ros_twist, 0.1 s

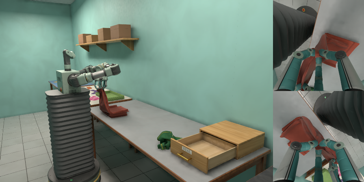R 348 -80 304, -14 7 -99, -34 93 12, 3, tips 0 -10 142, 8 4 142, -9 5 143. L 359 70 273, -14 -7 -99, 67 73 -14, 3, tips 0 9 143, 6 -4 141, -10 -5 143. Base. Camera -442 -2069 691, 51 84 -20, 85 -52 -3

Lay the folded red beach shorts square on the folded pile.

right_twist: {linear: {x: 0.101, y: -0.003, z: -0.038}, angular: {x: 0.00, y: 0.00, z: 0.00}}
right_gripper: {position: 0.024}
right_thumb: {thumb_x: 0.000, thumb_y: 0.000, thumb_z: 0.000}
right_index: {index_x: 0.000, index_y: 0.000, index_z: 0.000}
right_middle: {middle_x: 0.000, middle_y: 0.000, middle_z: 0.000}
left_twist: {linear: {x: 0.080, y: 0.001, z: -0.009}, angular: {x: -0.02, y: 0.08, z: 0.00}}
left_gripper: {position: 0.025}
left_thumb: {thumb_x: 0.000, thumb_y: 0.000, thumb_z: 0.000}
left_index: {index_x: 0.000, index_y: 0.000, index_z: 0.000}
left_middle: {middle_x: 0.000, middle_y: 0.000, middle_z: 0.000}
cmd_vel: {linear: {x: 0.000, y: 0.000}, angular: {z: 0.00}}
